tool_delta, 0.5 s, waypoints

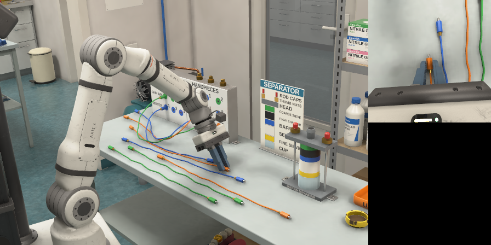R 81 707 1388, 36 87 -34, -69 0 -72, 13. Base. Camera 722, -2 37 93, 100 6 0

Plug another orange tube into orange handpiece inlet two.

R510500480504500492487 B499500500
